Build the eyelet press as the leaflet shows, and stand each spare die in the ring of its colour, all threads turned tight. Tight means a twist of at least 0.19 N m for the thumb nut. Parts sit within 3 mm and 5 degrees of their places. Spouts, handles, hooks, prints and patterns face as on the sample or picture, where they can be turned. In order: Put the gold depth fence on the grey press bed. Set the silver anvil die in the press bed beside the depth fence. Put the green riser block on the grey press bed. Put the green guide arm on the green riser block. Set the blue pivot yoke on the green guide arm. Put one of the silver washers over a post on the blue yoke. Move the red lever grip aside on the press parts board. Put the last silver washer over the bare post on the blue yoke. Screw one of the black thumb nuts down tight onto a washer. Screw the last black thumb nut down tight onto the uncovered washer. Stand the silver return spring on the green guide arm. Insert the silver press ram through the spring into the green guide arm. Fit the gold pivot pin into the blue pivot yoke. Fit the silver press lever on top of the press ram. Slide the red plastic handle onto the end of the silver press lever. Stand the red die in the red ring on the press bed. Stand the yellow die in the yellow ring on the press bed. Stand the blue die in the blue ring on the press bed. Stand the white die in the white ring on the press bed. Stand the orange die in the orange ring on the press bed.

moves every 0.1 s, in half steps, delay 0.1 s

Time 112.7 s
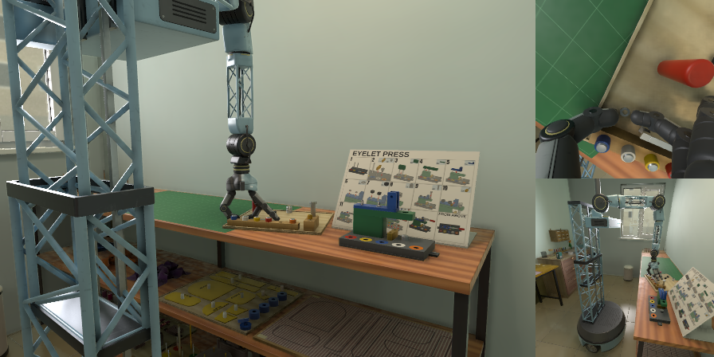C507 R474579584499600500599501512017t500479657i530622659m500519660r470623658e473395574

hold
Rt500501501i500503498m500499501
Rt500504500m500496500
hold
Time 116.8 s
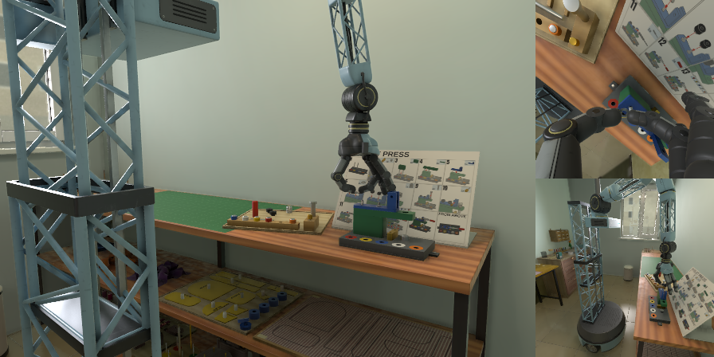C507 R567546527499600500599501512007t500483658i530600674m500514660r470600674e537365515

R504510496
hold
hold
hold
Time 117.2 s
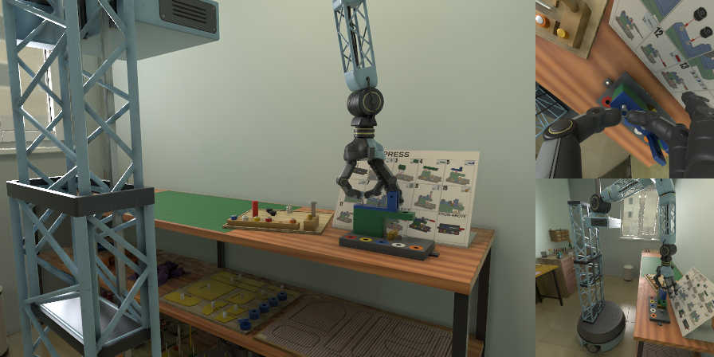C507 R569548525500600500599500512007t500483658i530600674m500514660r470600674e539368513

R500500502
R500504502
R498508502
R498510500
R500510500500500498500
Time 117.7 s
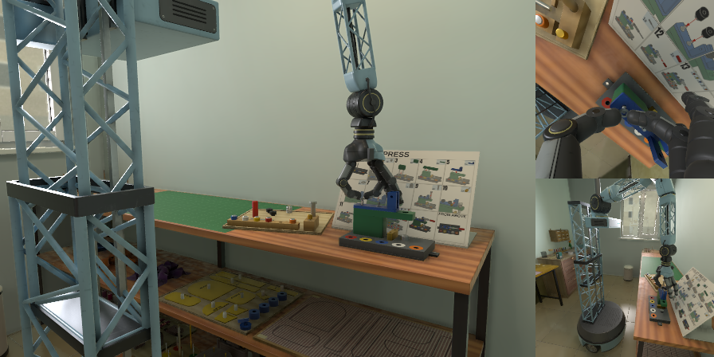C507 R569549525500600500599500511007t500483658i530600674m500514660r470600674e539368514

R500512500
R500512500
R500512500
R500510500
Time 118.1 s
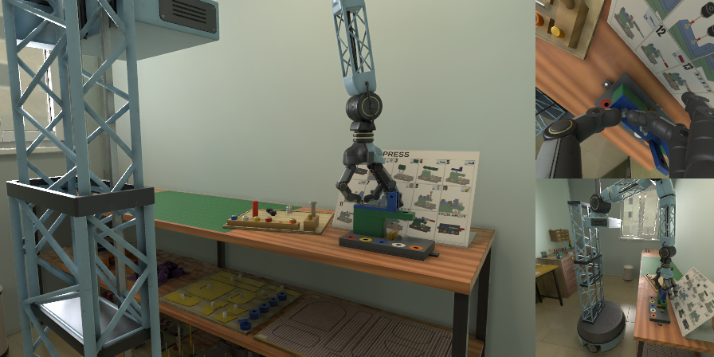C507 R569552525500600500599500511007t500483658i530600674m500514660r470600674e539370514

hold
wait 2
Rt500501499m500498499
Rt500499500m500500501
R500498500m500501500
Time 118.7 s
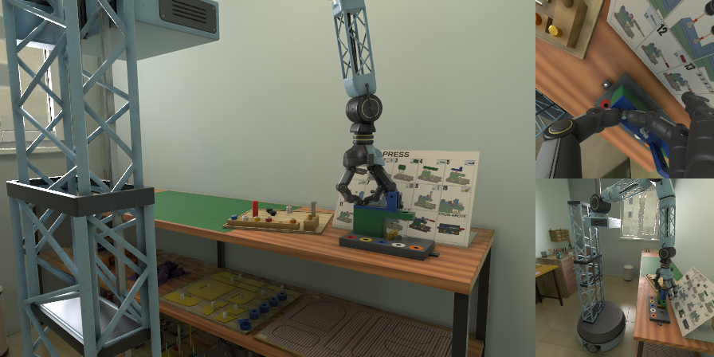C507 R569553525500600500599499511007t500483658i530600674m500514660r470600674e540372514

Rt500499500
Rt500498500i500506497m500503500r500506497
Rt500496500i500514492m500505500r500515491
Rt500497500i500516490r500516490
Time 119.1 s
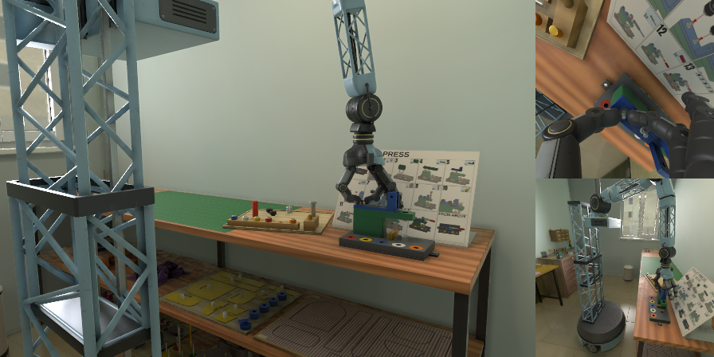C507 R569552525500600500599499511011t500481658i530603672m500515660r470603673e539371514

Ri500516489r500514490
Ri500511491r500510492
Ri500508494r500508493
Ri500503497
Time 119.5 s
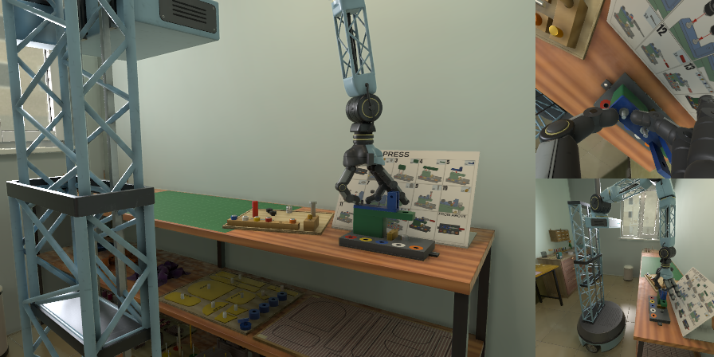C507 R569552525500600500599499511016t500479658i530621660m500519660r470619662e539371514

Ri500504496r500503497
hold
hold
R500490500
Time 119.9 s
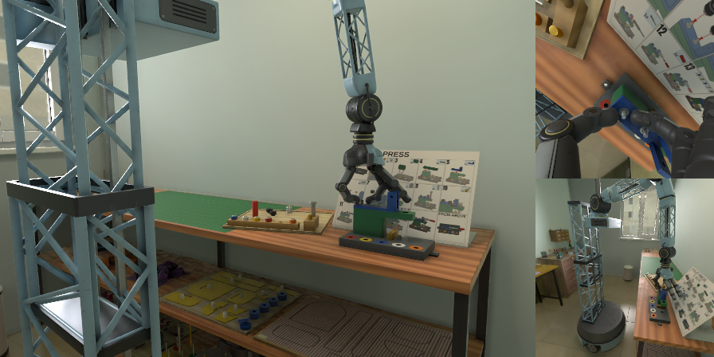C507 R569552525500600500599499511017t500479658i530624657m500519660r470624657e539371514

R500478500
R500454500
R498436500
R500420500
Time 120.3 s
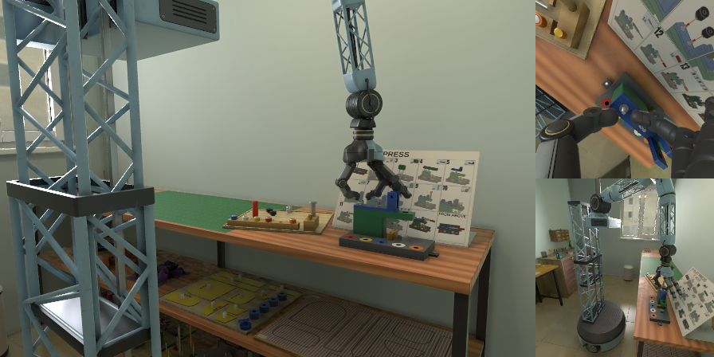C507 R569548525501600501599499511017t500479658i530625657m500519660r470624657e538367514

R500418500
R500434500e471444505
R500458500e479466508
R500482500e489486505
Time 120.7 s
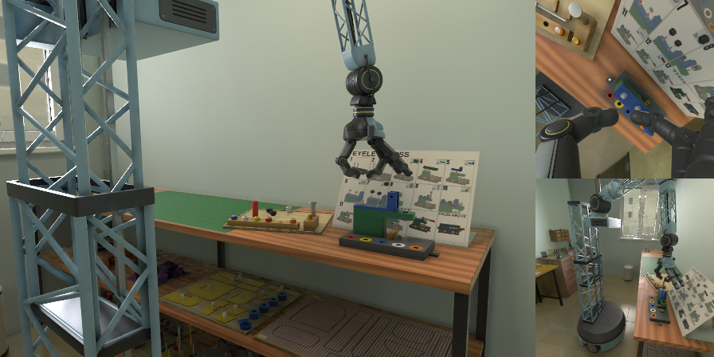C507 R569532525501600501599499512017t500479658i530625657m500519660r470624657e533353513

Re496496502
hold
hold
Rm500501500
